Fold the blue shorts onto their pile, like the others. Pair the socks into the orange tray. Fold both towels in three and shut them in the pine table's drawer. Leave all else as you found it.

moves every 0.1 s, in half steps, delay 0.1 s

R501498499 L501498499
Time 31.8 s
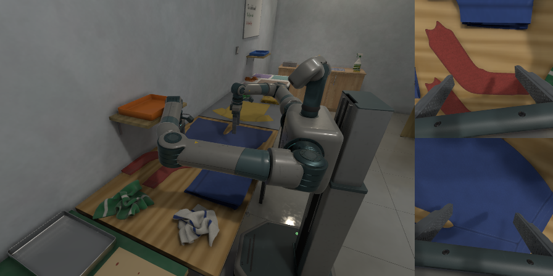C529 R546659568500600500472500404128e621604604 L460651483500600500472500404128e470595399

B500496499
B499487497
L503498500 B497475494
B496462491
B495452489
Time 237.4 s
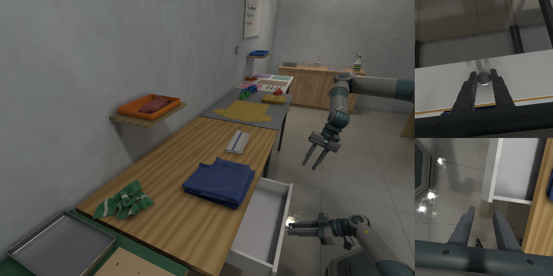C529 R624662464470595498413473540039e686575536 L588706408422550537457500410029e637654300

L514496495
L516496494
L516496494
L516496494
L517496495
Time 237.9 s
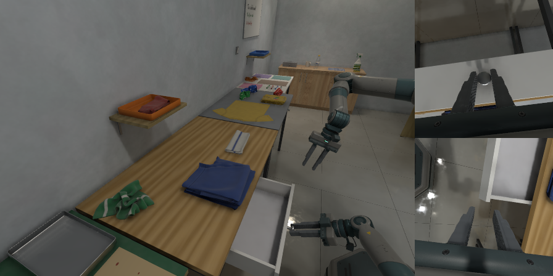C529 R624662464470595498413473540039e686575536 L591706407422550537457500410029e639655298

L519496494
L519496494e500498494
L519496494
L519496494
L519496494
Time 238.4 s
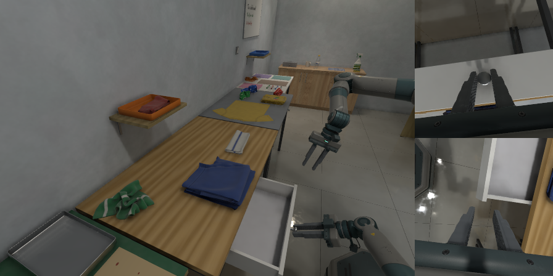C529 R624662464470595498413473540039e686575536 L594706405422550537457500410029e639655297

L519496494
L517496495
L517496495
L517496495
L517496495
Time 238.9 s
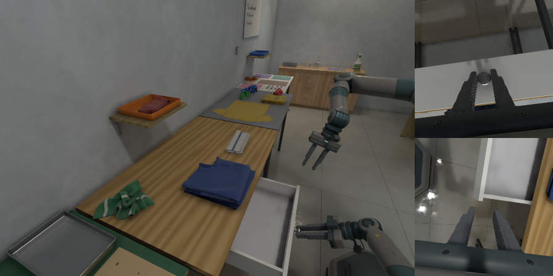C529 R624662464470595498413473540039e686575536 L596706404422550537457500410029e641655296

L519496494
L519496494
L519496494
L517496495
L517496495
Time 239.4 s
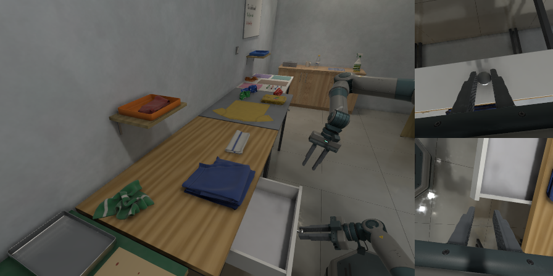C529 R624662464470595498413473540039e686575536 L599706403422550537457500410029e643655295

L517496495
L519496494
L519496494
L519496494e502498496
L517496495
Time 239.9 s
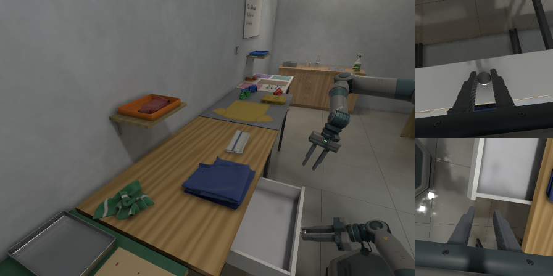C529 R624662464470595498413473540039e686575536 L602706401422550537457500410029e645655293

L517496495
L517496495
L519496494
L519496494
L519496494
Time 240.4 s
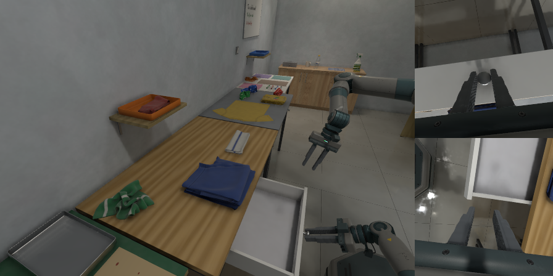C529 R624662464470595498413473540039e686575536 L605706400422550537457500410029e646655292

L519496494
L519496494
L519496494
L517496495
L517496495
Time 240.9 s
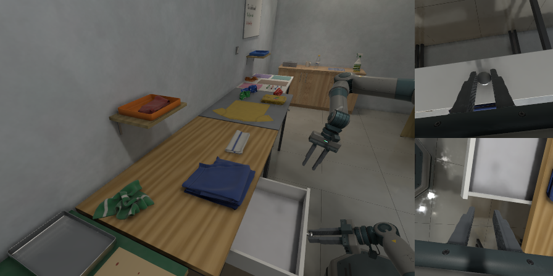C529 R624662464470595498413473540039e686575536 L608706399422550537457500410029e648656291

L517496495
L519496494
L519496494
L519496494
L517496495e500498497
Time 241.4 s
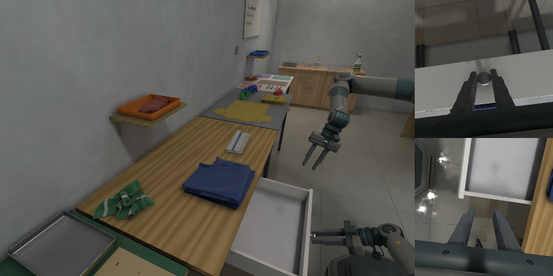C529 R624662464470595498413473540039e686575536 L611706397422550537457500410029e649656290

L517496495
L516496497
L514496498
hold
L508496500
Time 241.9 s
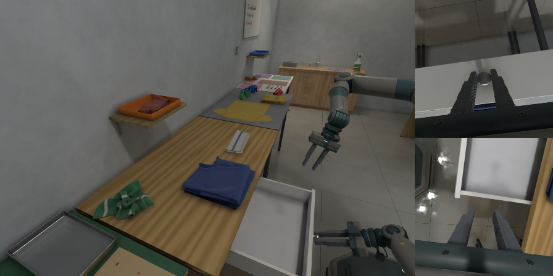C529 R624662464470595498413473540039e686575536 L613706396422550537457500410029e650656289

hold
hold
L501498499500500500500
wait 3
L503498500500500500523
hold
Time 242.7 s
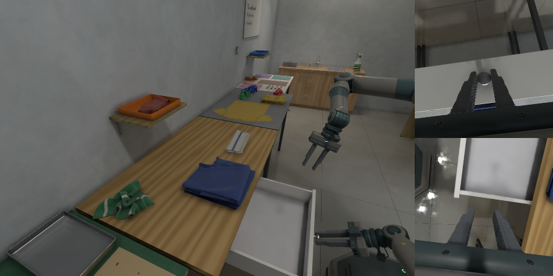C529 R624662464470595498413473540039e686575536 L613705396422551537457500410046e650656289

hold
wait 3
R501494499500492500500 L512490495499502499500
R500490500499484499500 L523478490499502496500
R499488501499472496500 L533464486495502491500
R499486501499464496500 L532452485492500485500
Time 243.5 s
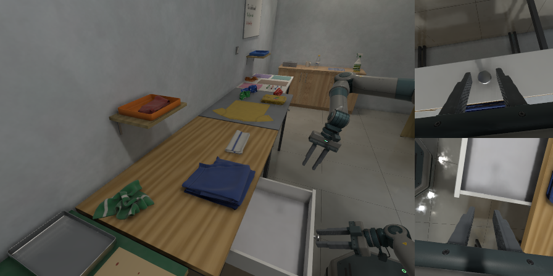C529 R624662465470595496410474536039e687573537 L615704395423552537456500410052e651655288

R496488501502458496500 L519442491491500478500e473490500
R496488501502456496500 L501434499490502474500e454486512
R493490504503454497500 L484428509490504468500e432480523
R493492504504454499500 L474426515489504464500e420478534
R490492504504454502500 L468428521491504463500
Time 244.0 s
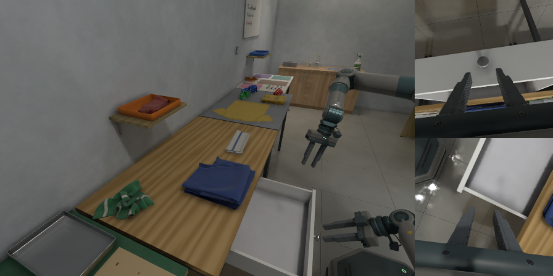C529 R623660465476596489403476507039e688568537 L617691395434567534456502410052e641652290

R490492504504456502503 L465434523491504463500
R488492505504456502500 L462444526492504464500
R488492508504454502500e493478495 L456452529493504466500e446482535
R487490506504454502500 L452458530493502466500e421464552
R487488506504454502500 L449462532493502466497
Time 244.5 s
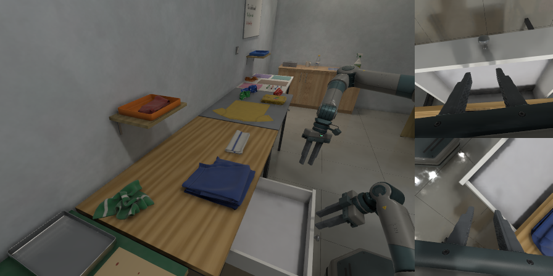C529 R620658467480597484408475471042e687564537 L607679401457585531454509412052e627647299

R487490506504454502500 L444464534492500467500
R484490509504454502503 L443464535495500467500
R484492509503454503500 L444464534496500469500
R482492510503456503500 L449462532497500470500
R481494509503456503500 L454460530496500471500
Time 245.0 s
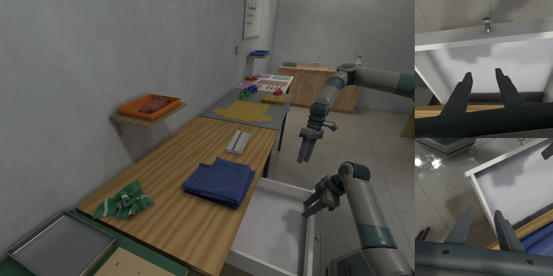C529 R616657469484597480423475442045e686563536 L595672408478594527457515411049e612639310

R480496510503454503500 L459458526497500473500
R477498513504454504500e482498489 L462456523497500476500
R475498514504454504503 L466454522498500477500e453454534
R474498515504456504500 L469450519500500479500e448440525
R474498515504456504500 L471448518500498479500e447432518
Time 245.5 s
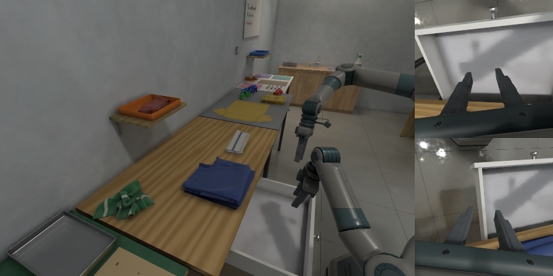C529 R612656471488597478444475421045e683562534 L588664413494597525460520411049e602631319

R477498513502462506500 L475456514501498483500e459446517
R481498512501470504500 L482464510501498486500
L491478505
R497498503501492501500
R500498500
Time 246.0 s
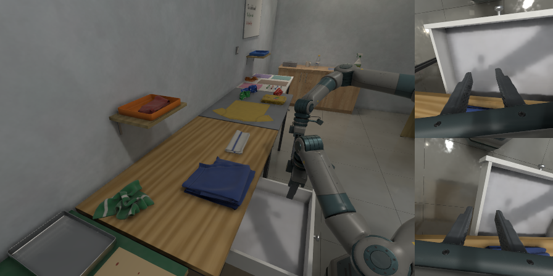C529 R607656474491597477463475410048e681563533 L584656415504597525463525410049e597623321

hold
hold
hold
hold
B501499500
B505495500
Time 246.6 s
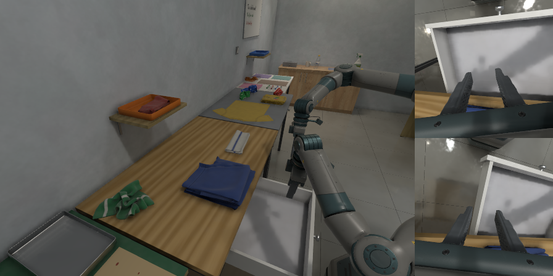C529 R607656474491597477464476410048e681563533 L584656416504597525463525410049e597623321

B511488500
B518482500
B524476500
B529471499
B533466499
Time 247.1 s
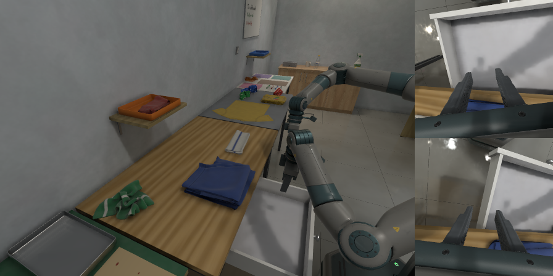C529 R603657488491597477464476410048e676563547 L579656429504597525463525410049e592623335

L503496500 B538462500
B542458500
B545454499
B547451499
B549450500
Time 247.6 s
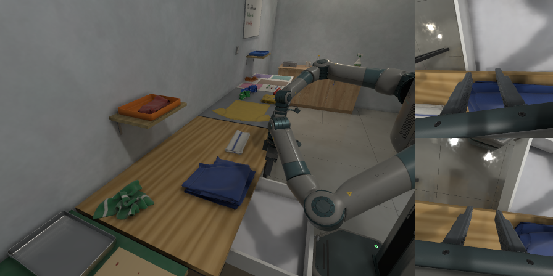C529 R591656522491597477464476410048e666563578 L567656464504597525463525410049e582623366

B550449500
B550449499
B550449499
B549450499
B547452500
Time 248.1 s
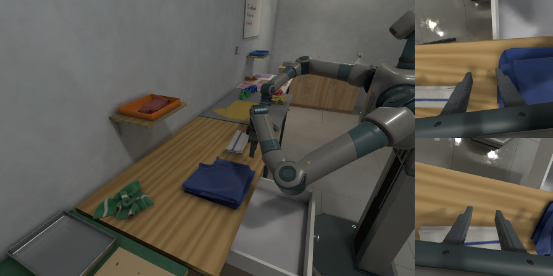C529 R581656555491597477464475410048e655563614 L557656497504597525463525411049e570623402

B544455500
B541458499
B537462499
B533467500
B528472500
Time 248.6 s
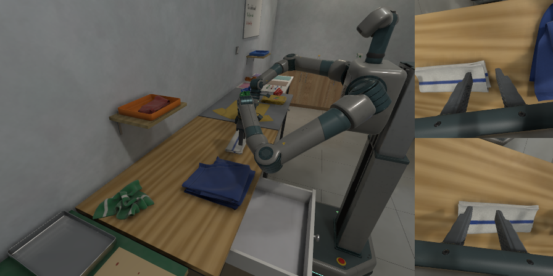C529 R571657586491597477464475410048e646563643 L547656528504597525463524411049e560623431

B523477500
B517483500
B510489500
B504495499
hold
